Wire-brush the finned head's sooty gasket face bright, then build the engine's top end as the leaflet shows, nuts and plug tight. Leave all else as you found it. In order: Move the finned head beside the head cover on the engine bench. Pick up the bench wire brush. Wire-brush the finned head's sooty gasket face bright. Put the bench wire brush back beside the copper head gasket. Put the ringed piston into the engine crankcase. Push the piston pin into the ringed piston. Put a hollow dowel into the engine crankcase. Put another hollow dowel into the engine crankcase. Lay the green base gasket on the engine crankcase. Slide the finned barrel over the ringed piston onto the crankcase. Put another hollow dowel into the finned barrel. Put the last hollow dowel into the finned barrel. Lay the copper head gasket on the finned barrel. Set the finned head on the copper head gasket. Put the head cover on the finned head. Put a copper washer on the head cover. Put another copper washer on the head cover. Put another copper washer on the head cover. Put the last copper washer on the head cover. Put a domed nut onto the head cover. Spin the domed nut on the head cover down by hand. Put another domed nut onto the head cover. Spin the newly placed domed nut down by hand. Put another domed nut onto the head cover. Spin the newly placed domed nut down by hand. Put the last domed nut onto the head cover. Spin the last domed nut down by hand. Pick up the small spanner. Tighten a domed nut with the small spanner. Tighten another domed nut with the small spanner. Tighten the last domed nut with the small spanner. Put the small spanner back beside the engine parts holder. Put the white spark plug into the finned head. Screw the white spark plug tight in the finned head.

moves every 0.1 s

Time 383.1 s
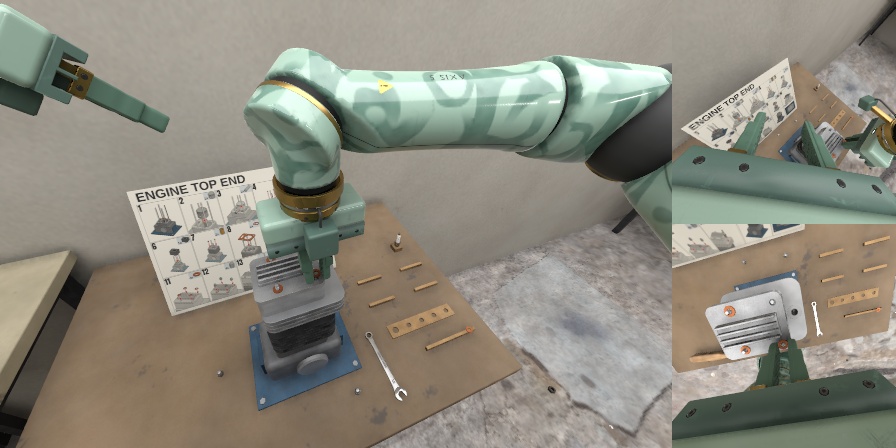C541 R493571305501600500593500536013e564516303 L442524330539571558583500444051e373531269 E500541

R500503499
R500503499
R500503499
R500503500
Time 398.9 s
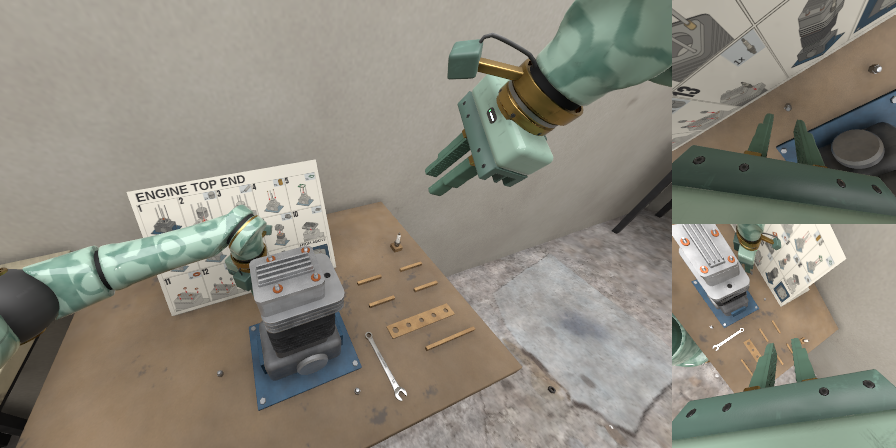C541 R535547329464586537506463593022e617517277 L456631335500600500592500460030e400565289 E500541

R530489501496533520500
R530488501495533521500 L500501499
R530488501495532522500
R529489502495530522500 L500500500500500501500
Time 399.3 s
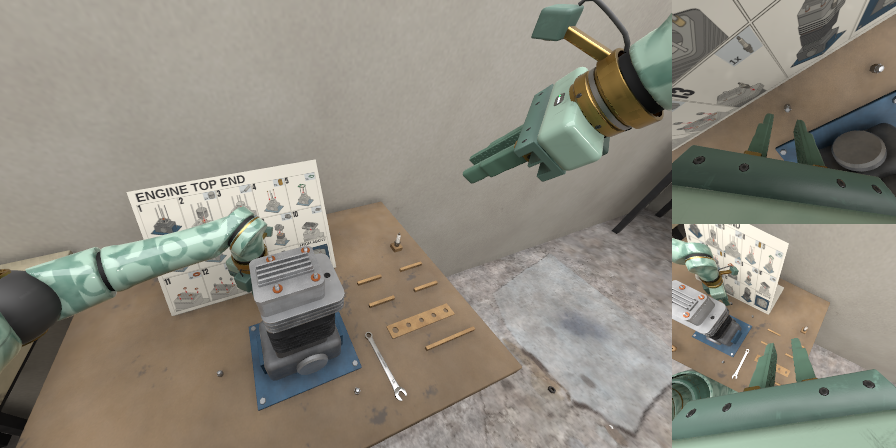C541 R548542330461577550558479579022e627523266 L456632335500600500592500460030e400565289 E500541

R524490502496525520500
R518492502497518515500
R511495501498511509500
R505497500499506505500
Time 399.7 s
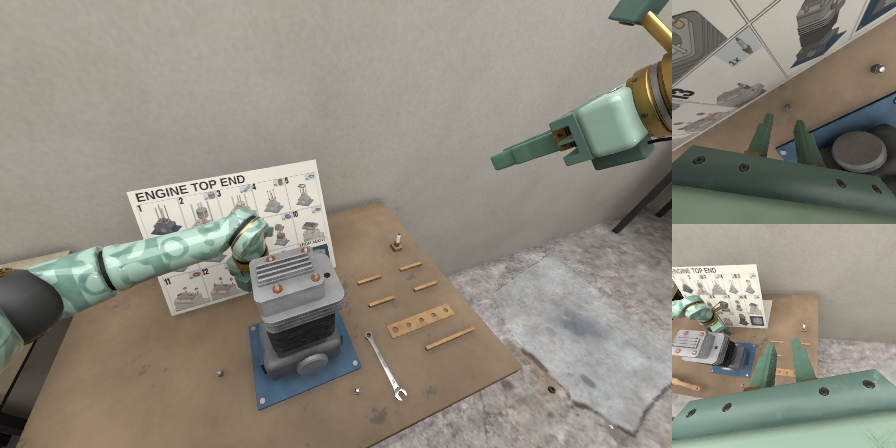C541 R556539331459571557580498559022e631527258 L456632335499600500592501460030e401565290 E500541

hold
hold
hold
L500500500
L501502501500502499500
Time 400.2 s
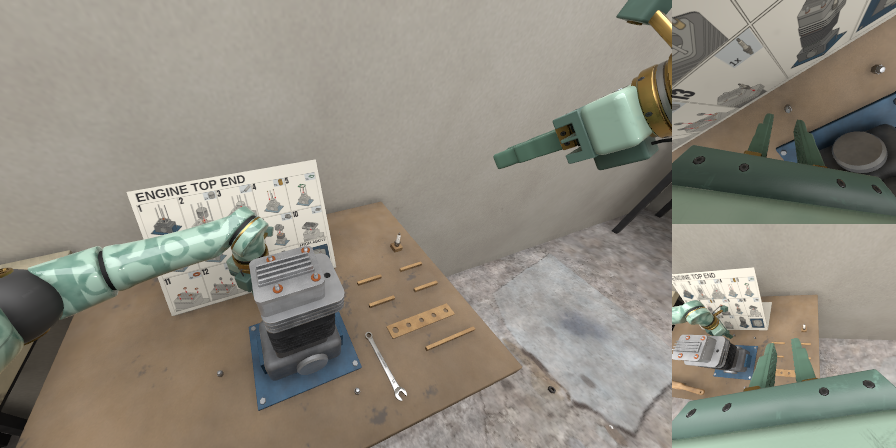C541 R556539331459571558582499558022e631527258 L456632335499600500592500460030e401565290 E500541

L501504501500503499500
L501504501500503500500
L501504502501502500500
L502504502501502500500
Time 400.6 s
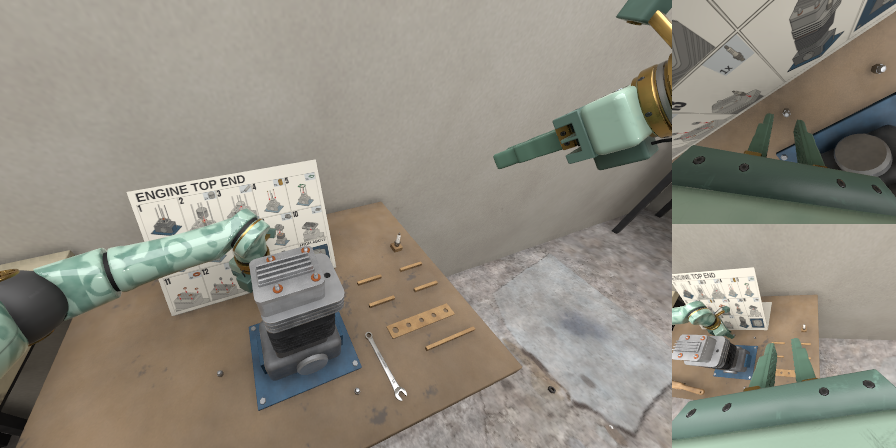C541 R556539331460571558582499558022e631527258 L456634336500600500590500456030e402566290 E500541

L501504502500503500500
L501504502500503500500
L501503501
L501504500
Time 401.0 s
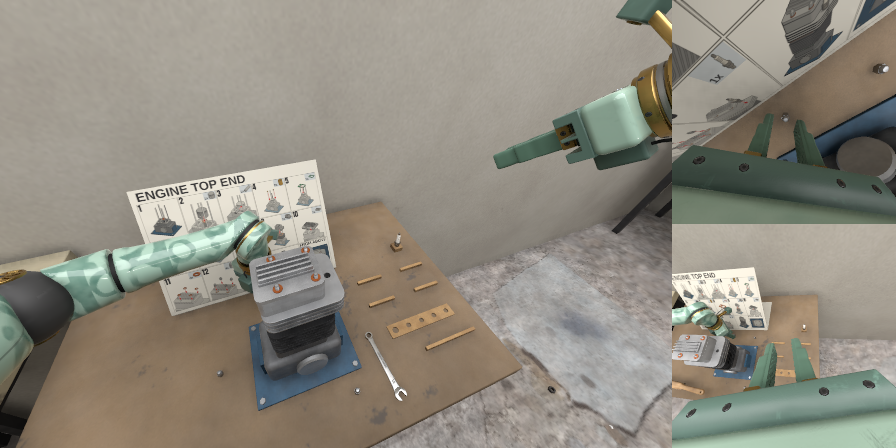C541 R556539331460571558582499558022e631527258 L457635337500600500589500453030e403567290 E500541

L500504500
L500504500
L500503500
L500503499
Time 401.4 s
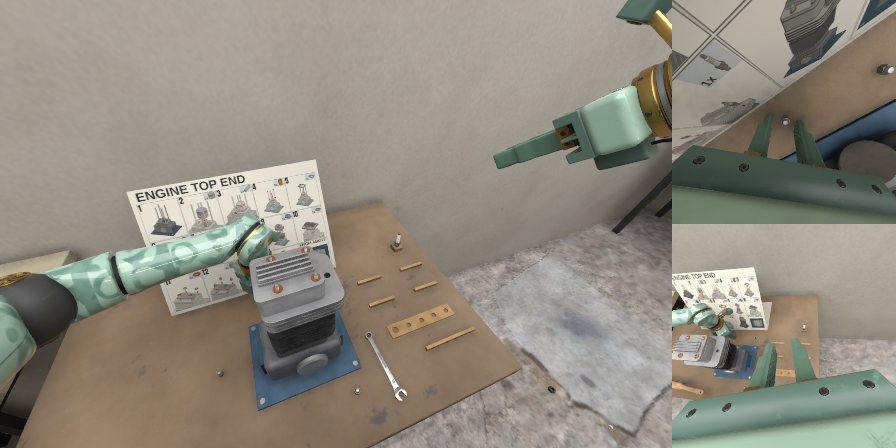C541 R556539331459571558582499558022e631527258 L457637337500600500588500453030e403568290 E500541

L500503499
L500503500
L500502500
L500502499
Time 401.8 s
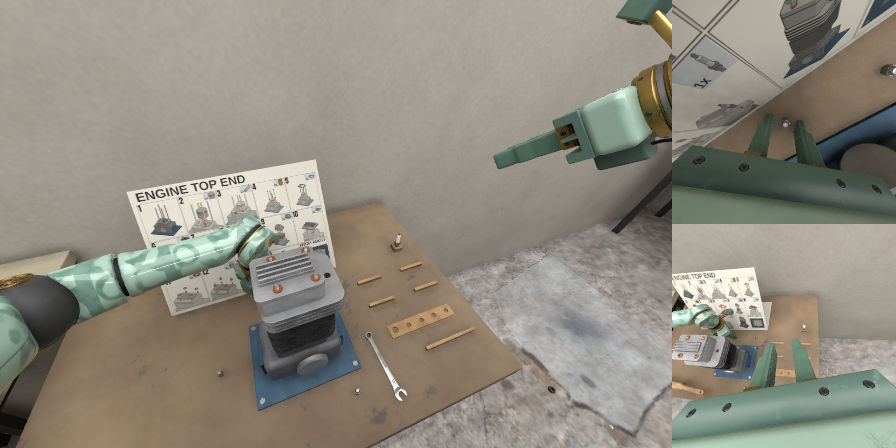C541 R556539331459571558582499558022e631527258 L457639337500600500589500453030e404568290 E500541

L500502499
L500503499
L500499499
hold
hold
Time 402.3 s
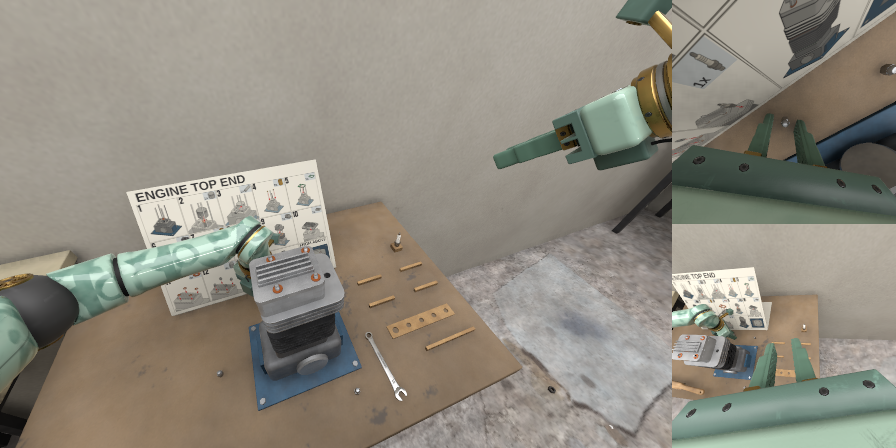C541 R556539331459571558582499558022e631527258 L457639337500600500589500453030e404568290 E500541

L500500500
hold
hold
L500499500
L500498500500500500470
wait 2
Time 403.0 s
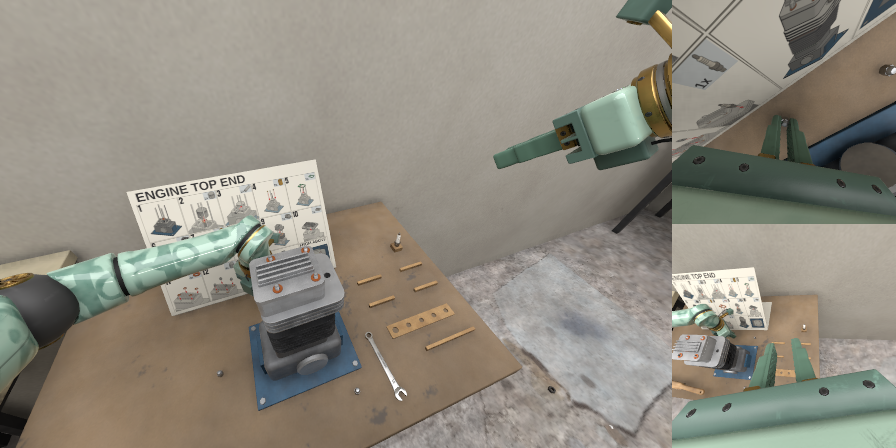C541 R556539331459571558582499558022e631527258 L457638337500600500588500453010e404568290 E500541

hold
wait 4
L499492499
L499483499500502500500
L499470502500508500500
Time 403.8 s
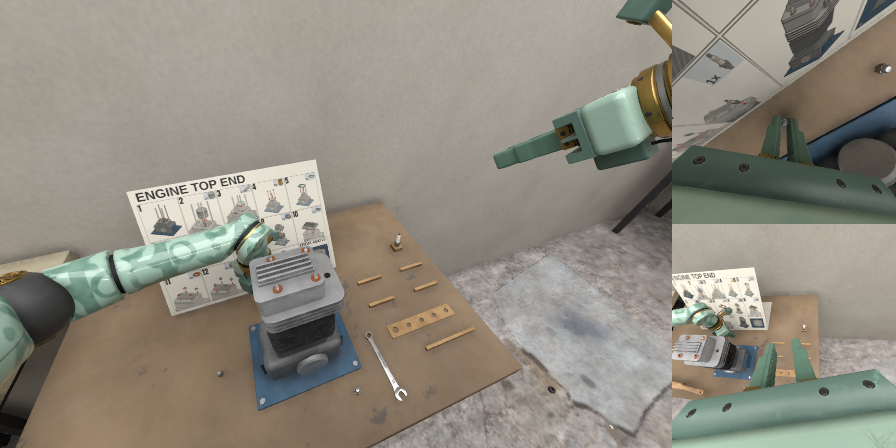C541 R556539331459571558582499558022e631527258 L457635337500600500588500453010e403566290 E500541

L499460505500515500500
L499452506500525500500
L500449505500534501500
L502444503501539501500
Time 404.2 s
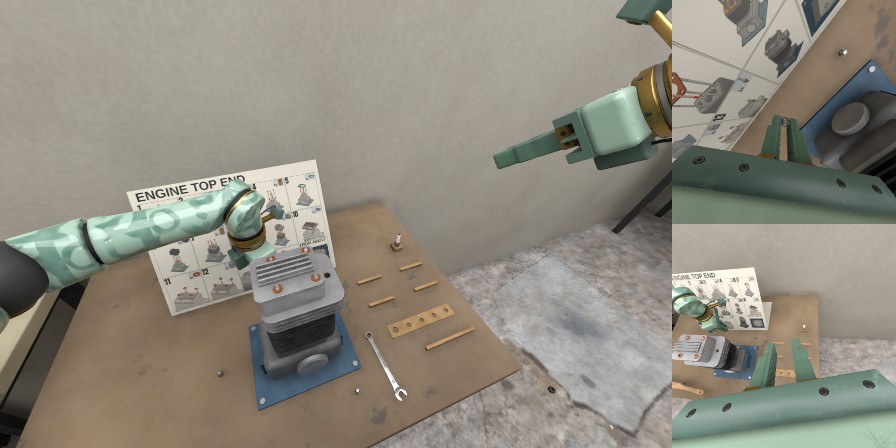C541 R556539331459571558582499558022e631527258 L456616339500600501567501426010e400554293 E500541

L505442499502540502500
L508439493502541502500
L511438487502541503500
L514440481501541503500
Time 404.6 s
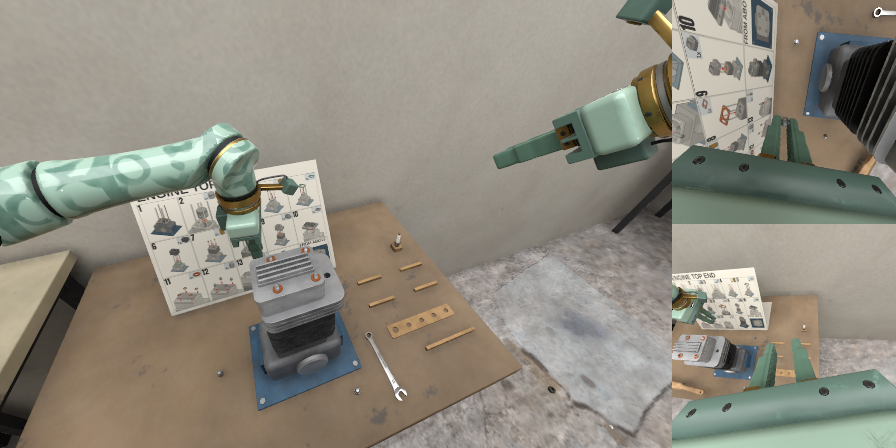C541 R556539331459571558582499558022e631527258 L459591337498600505514506401010e399536294 E500541

L517444476500541504500
L519451472499541503500
L519460471498540502500e508474499
L517472472497537501500
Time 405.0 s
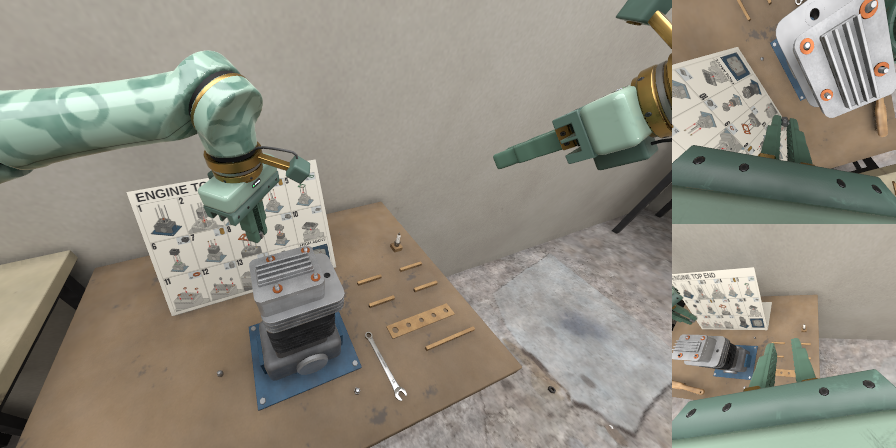C541 R556539331459571558582499558022e631527258 L467571326497600507456505410010e401521294 E500541

L514482476496531500500
L511490480496525500500
L509493484497519499500
L506496488497513499500
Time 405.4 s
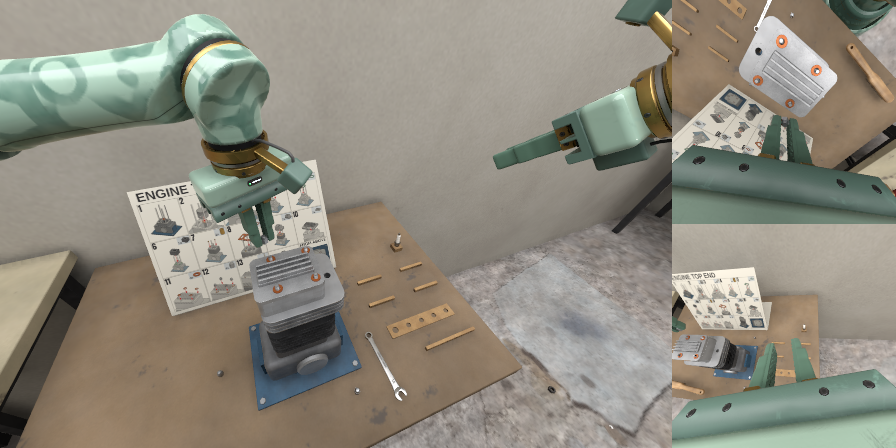C541 R556539331459571558582499558022e631527258 L472565318499600503425501433010e403517294 E500541

L504498492498509499500
L502499495499506499500
L502499497499504500500
L501500498
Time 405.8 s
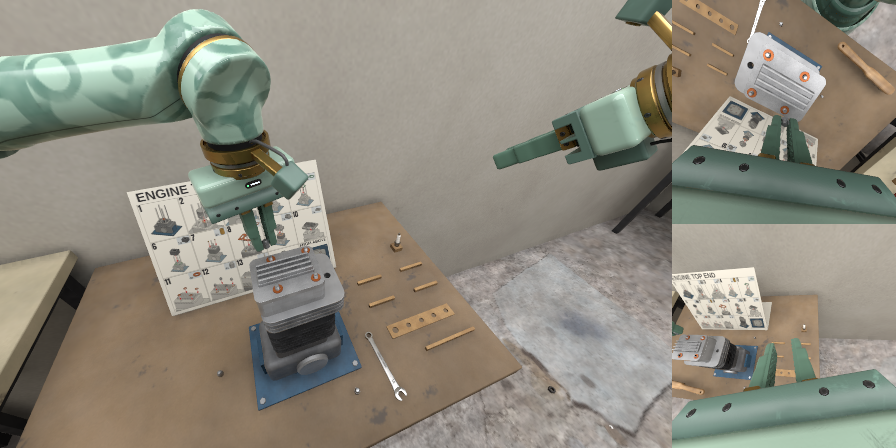C541 R556539331459571558582499558022e631527258 L473565316501600501419501441010e404517294 E500541

L500500498500501500500
hold
hold
hold
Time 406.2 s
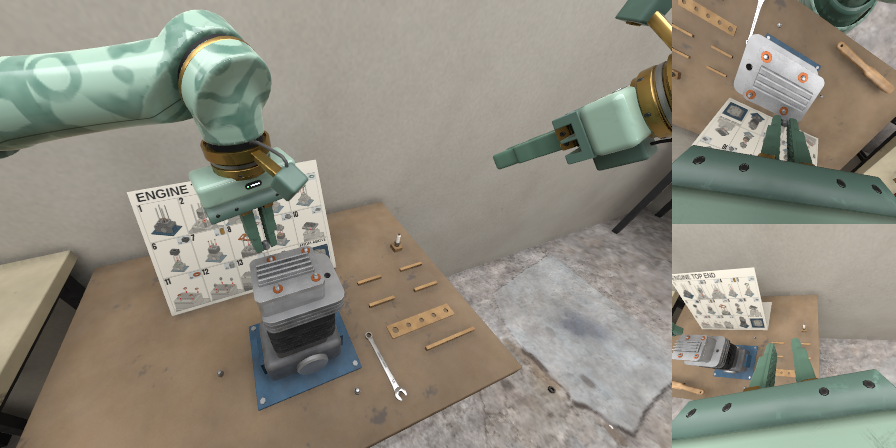C541 R556539331459571558582499558022e631527258 L473565315500600500418500442010e403517294 E500541

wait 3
L501501500
L501504500
L501505499
L501505499
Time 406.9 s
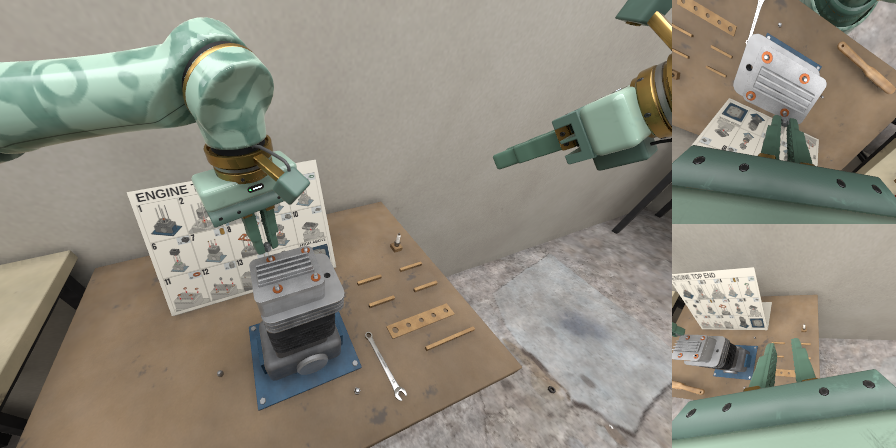C541 R556539331459571558582499558022e631527258 L473566315500600500418500442010e404518294 E500541

L501505499
L501505500
L500504500
L500503500
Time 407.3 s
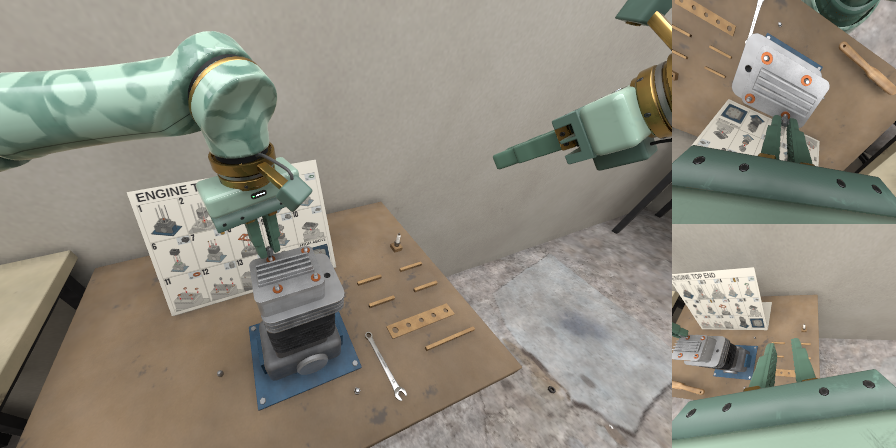C541 R556539331459571558582499558022e631527258 L474568315500600500418500442010e404519294 E500541

L500502499
L500502499
L500503499
L500503500
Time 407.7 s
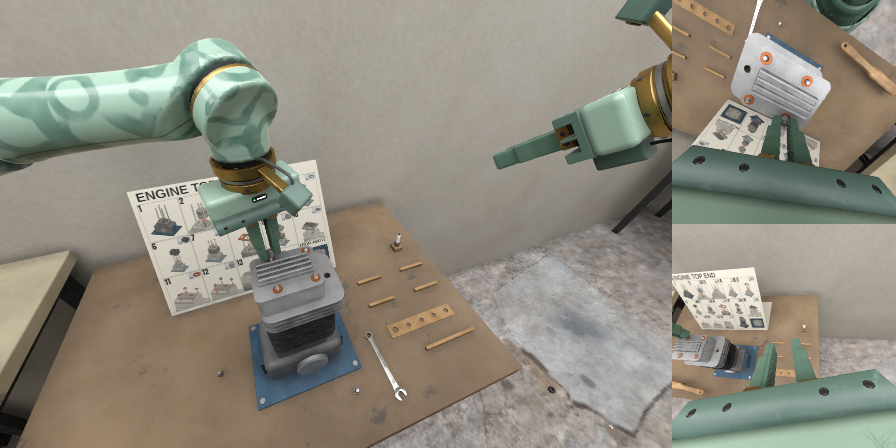C541 R556539331459571558582499558022e631527258 L474570315500600500418501442010e404520295 E500541

L500503500
L500499500
hold
hold
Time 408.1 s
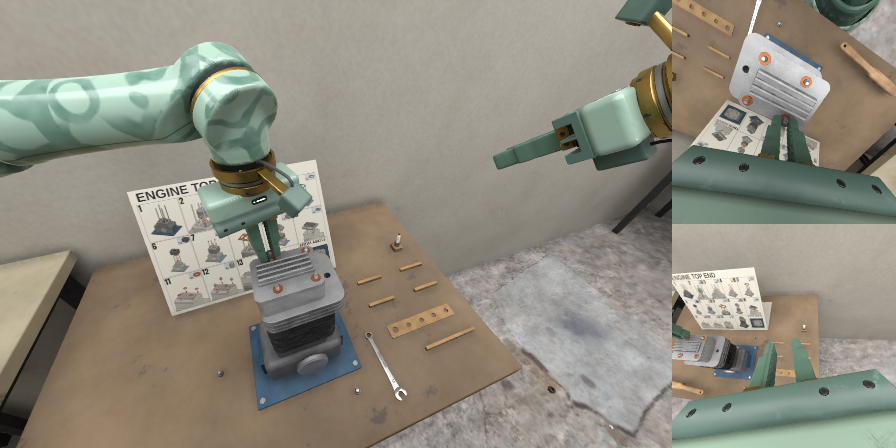C541 R556539331459571558582499558022e631527258 L474570315500600500418500442011e404520294 E500541

hold
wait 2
L500500501500502500500
L501501501500508500500
L501502501500513500500
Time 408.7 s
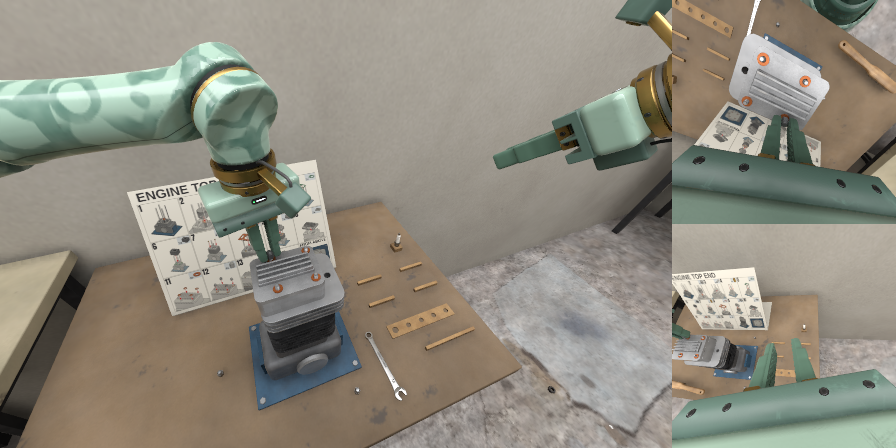C541 R556539331460571558582499558022e631527258 L474570315500600500416500446011e404520295 E500541

L501503501500515500500
L501503501500516500500
L501503501501516500500
L501503501501516500500
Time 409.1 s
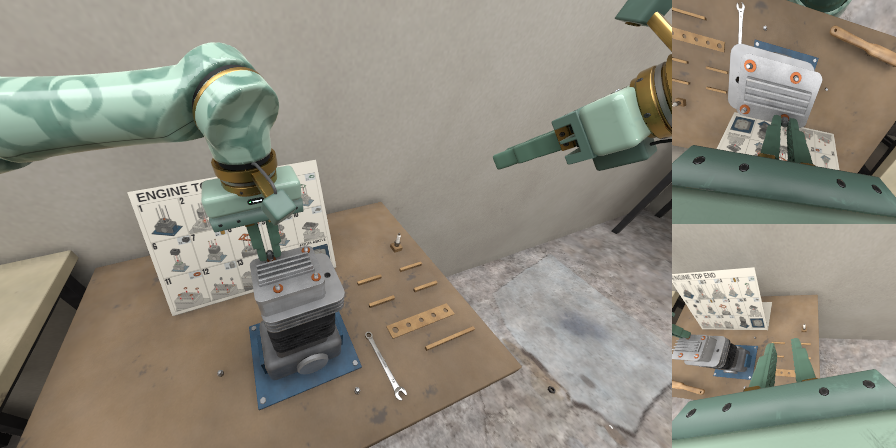C541 R556539331460571558582499558022e631527258 L474570315500600500407500463011e404519295 E500541

L501502501500516500500
L502502501500516500500
L502502501500516500500
L502502501501514500500
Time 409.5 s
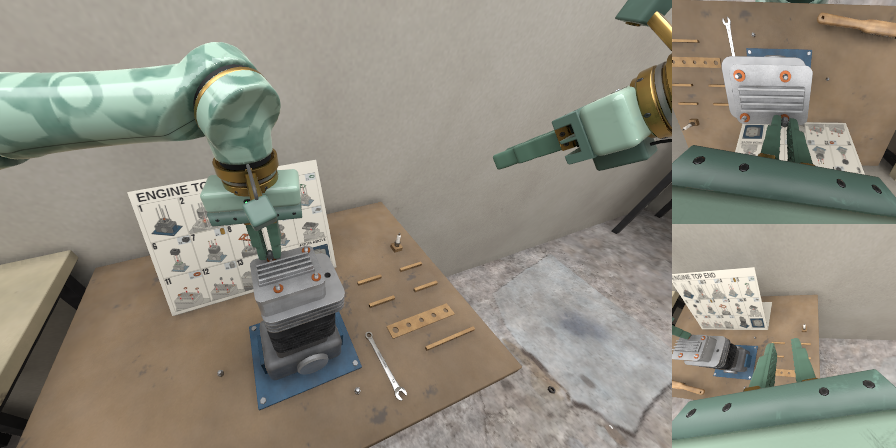C541 R556539331460571558582499558022e632527258 L474570315500600500401500488011e405518294 E500541

L502502501501509500500
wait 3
L501501501
L501500501
L501499501
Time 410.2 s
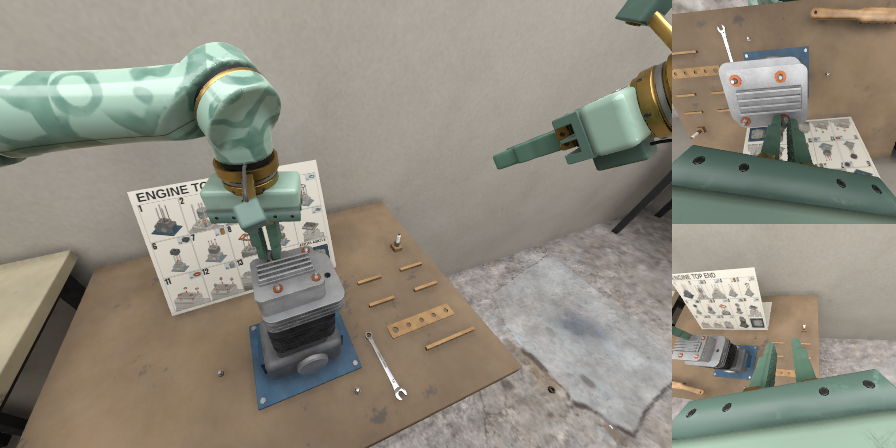C541 R556539331460571558582499558022e631527258 L474570315500600500400500496011e405517294 E500541

L501498501
hold
L500500500500500500500
L501500501
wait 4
L500500500500500500500
hold
hold
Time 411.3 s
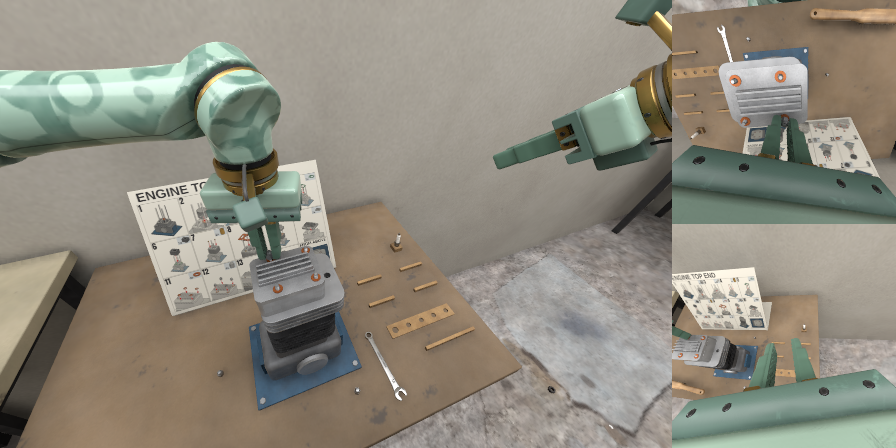C541 R556539331459571558582499558022e631527258 L474570315500600499400500496011e404517294 E500541

hold
hold
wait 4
L500500500500500500510
L501500501501500500505
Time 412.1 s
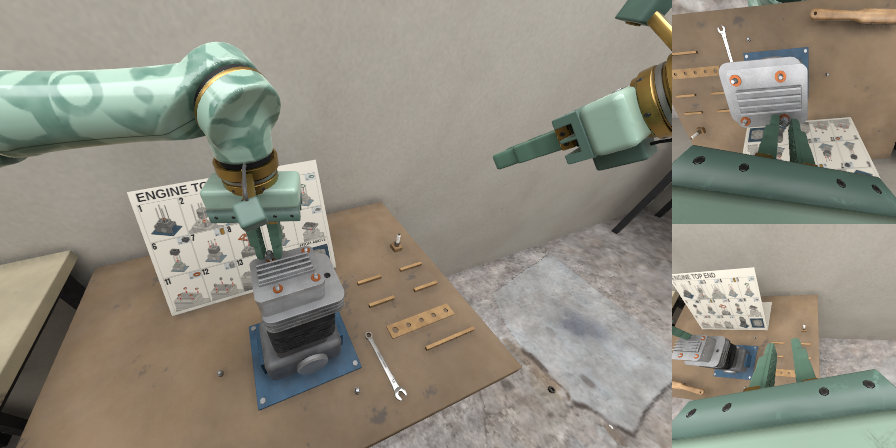C541 R556539331459571558582499558022e631527258 L474570315500600499400500496021e404517294 E500541

hold
L501499500
hold
hold
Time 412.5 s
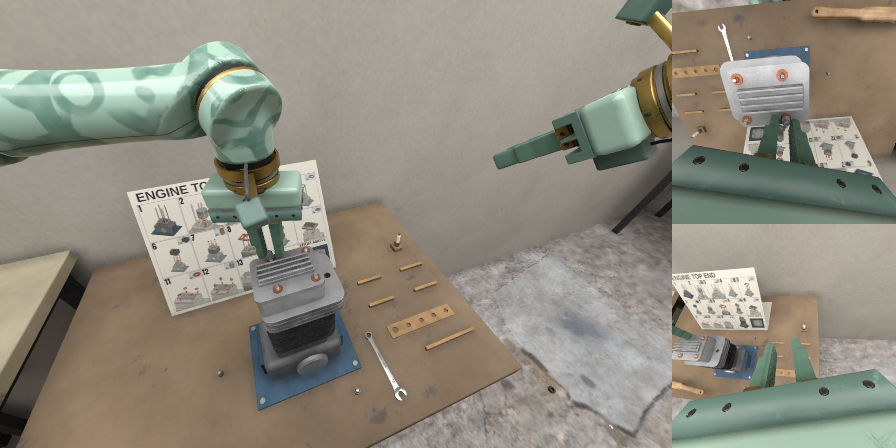C541 R556539331459571558582499558022e631527258 L474570315500600500400500496016e405517294 E500541

L499500502
L496500508
L496499512500498499500
L500499509500492500500
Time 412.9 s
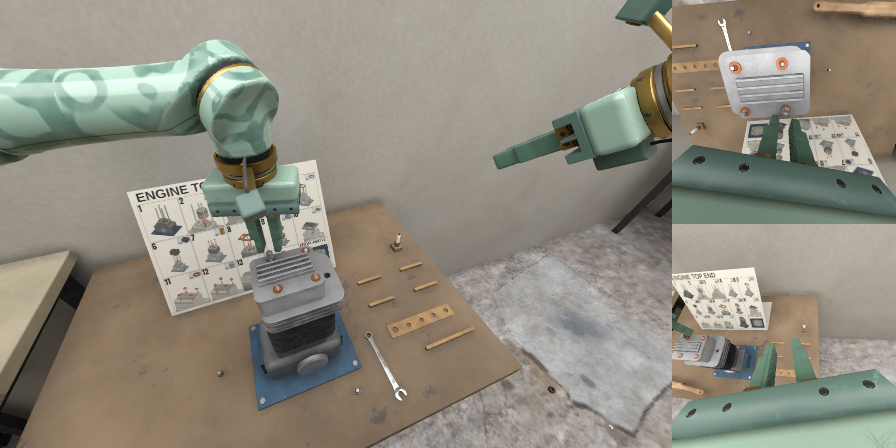C541 R556539331460571558582499558022e631527258 L473570319501600500400501493016e405517294 E500541

L504500504500488500500
L507500502500486500500
L507499502500485500500
L506499502500485500500
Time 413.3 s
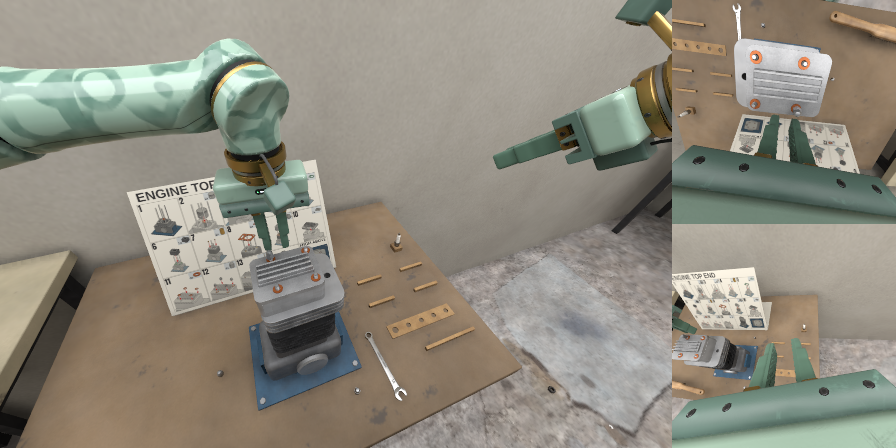C541 R556539331460571558582499558022e631527258 L476570320500600500404500473016e407517296 E500541

L505500501500488500500
L503500499500493500500
L503499495
L504499488
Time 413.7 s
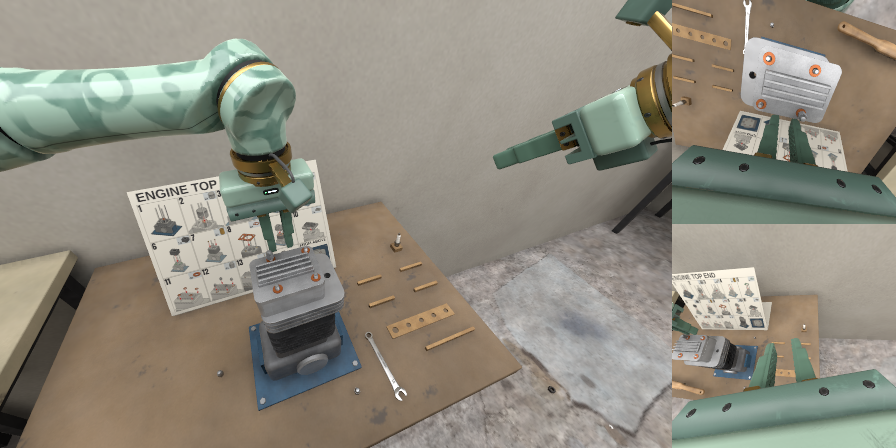C541 R556539331460571558582499558022e631527258 L478570319500600500407500464016e408518296 E500541

L506499487
L506500495
L502500503
L495500507
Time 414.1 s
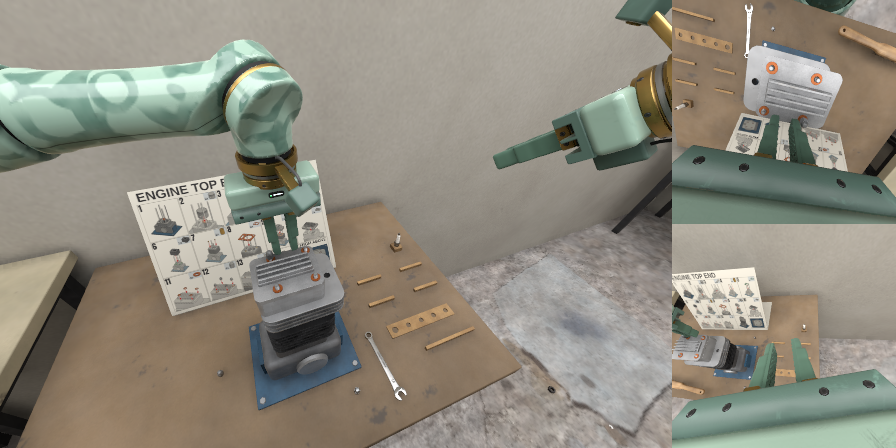C541 R556539331459571558582499558022e631527258 L479570318500600500407500464016e410518297 E500541

L493500503
L498499493
L504499489
L506499495
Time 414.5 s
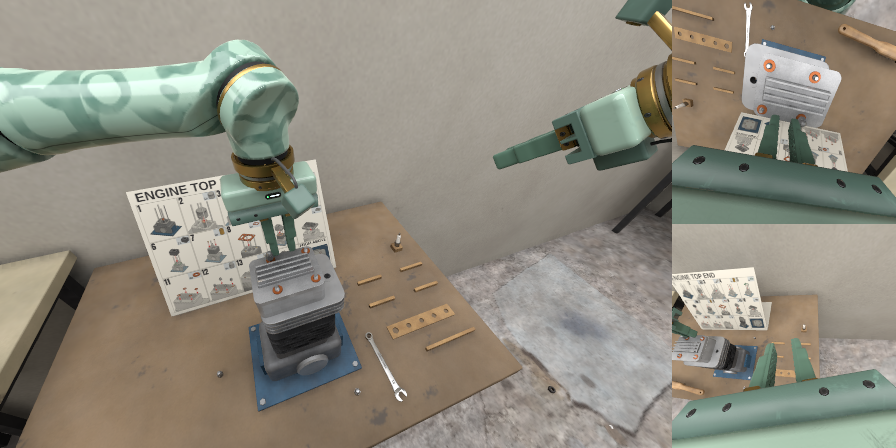C542 R556539331459571558582500558022e631527257 L479570317500600500406500465016e409518296 E500541

L503499502
L496499507
L493500503
L498500493
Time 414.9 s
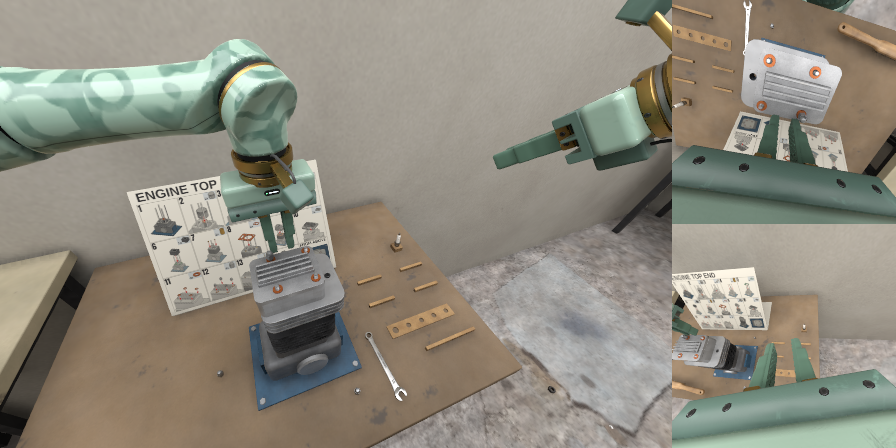C541 R556539331460571558582499558022e631527258 L478570319500600500407500464016e409518296 E500541

L504499489
L506499495
L502499501
L495500506
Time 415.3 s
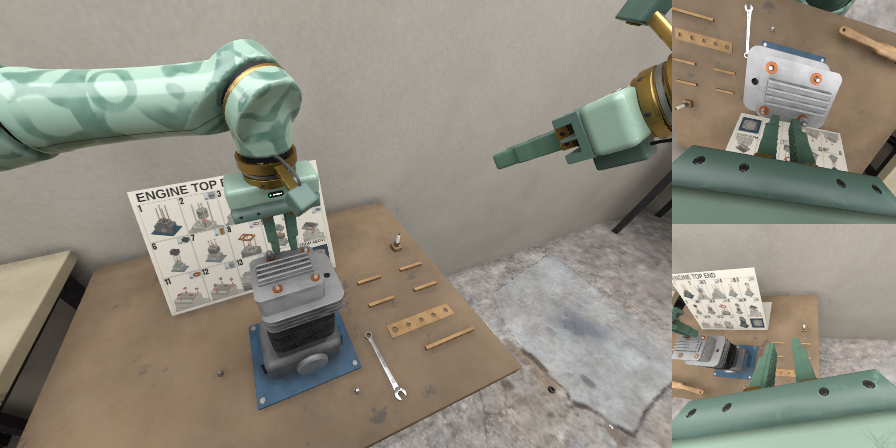C541 R556539331459571558582499558022e631527258 L479570319500600500406500465016e410518297 E500541

L494500504
L499500493
L504499488
L506499495
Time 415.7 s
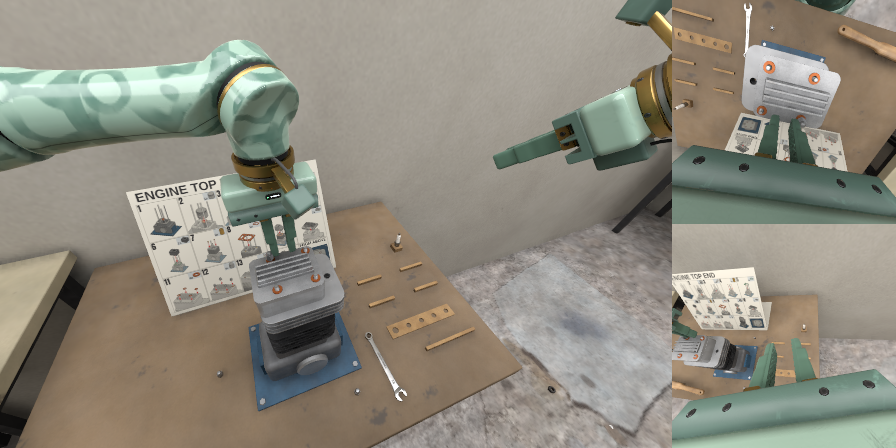C541 R556539331459571558582500558022e631527257 L479570317500600500406500465015e409517296 E500541

L502499503
L495500508
L493500503
L498500493
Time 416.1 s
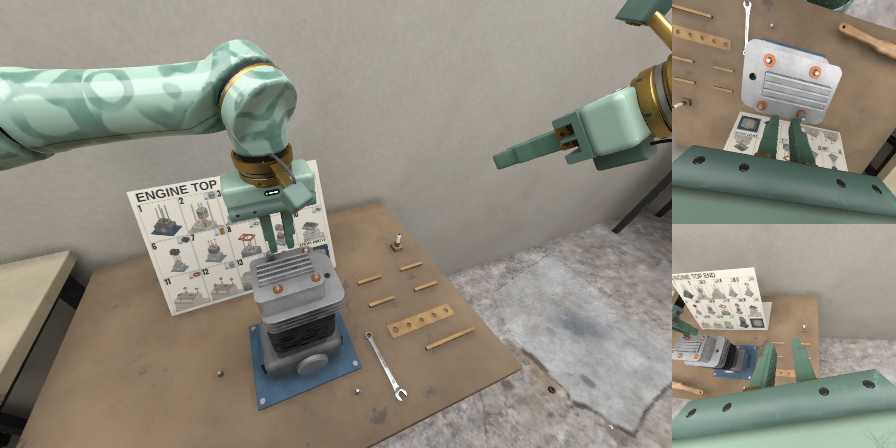C541 R556539331460571558582499558022e631527258 L478570319500600500407500464016e409518296 E500541

L504499489
L506499494
L503499501
L496500506500500500500
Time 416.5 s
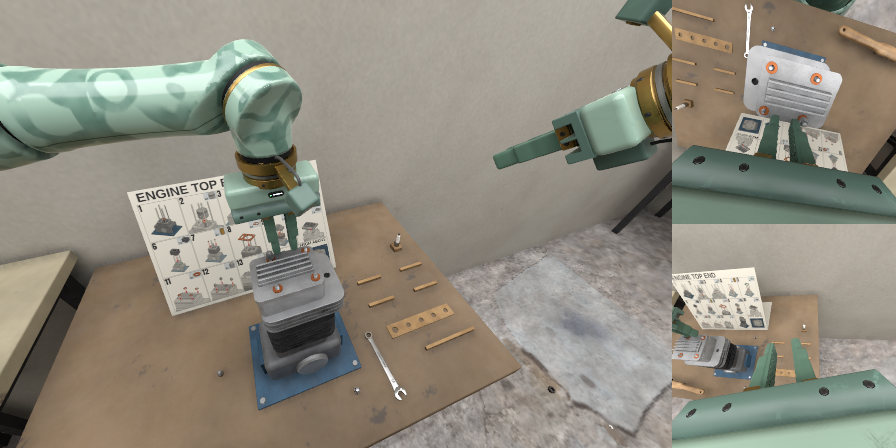C541 R556539331459571558582499558022e631527258 L479570319500600500406500465016e410517297 E500541

L493501503
L498500493
L504499489
L507499495
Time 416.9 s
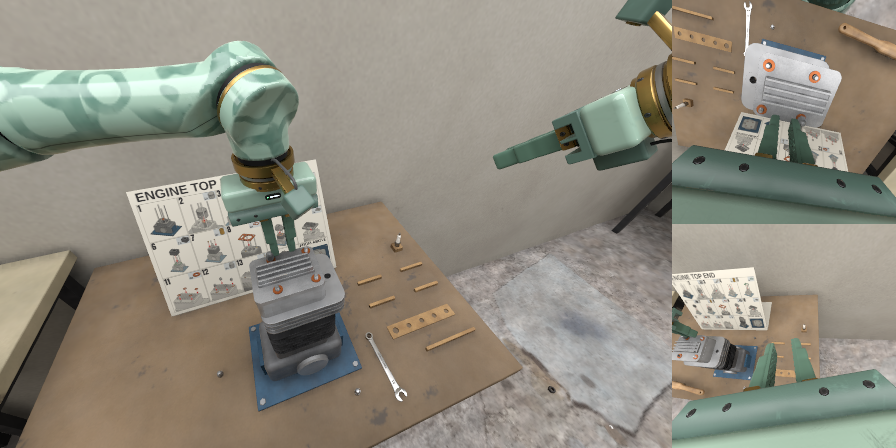C542 R556539331460571558582500558022e631527257 L479570317500600500406500465015e409517296 E500541

L503499502
L495499507
L493500503
L498500492
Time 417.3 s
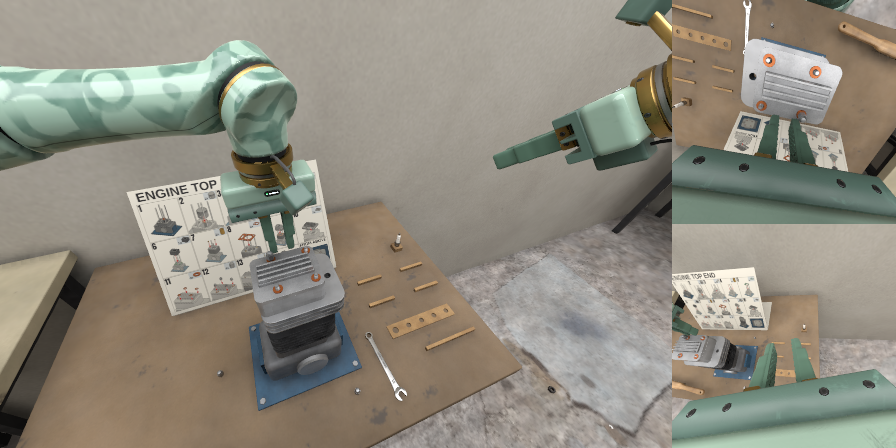C541 R556539331460571558582499558022e631527258 L478570319500600500406500465016e409517296 E500541

L504499488
L506499495
L502499502
L495499507
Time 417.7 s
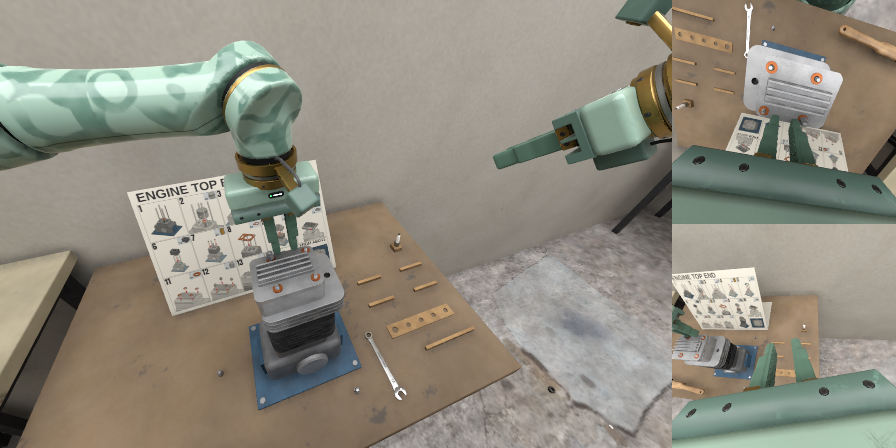C541 R556539331459571558582499558022e631527258 L479570319500600500406500465016e410517297 E500541

L494500503
L499500492
L504499488e500503501
L506499495e505503503
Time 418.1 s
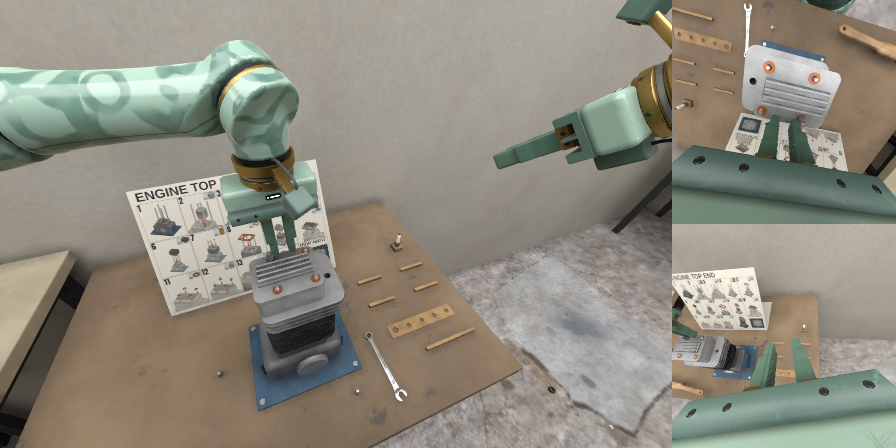C541 R556539331459571558582500558022e631527257 L479570317500600500406500465015e409517296 E500541

L502499503
L495499507
L493500503
L498500493
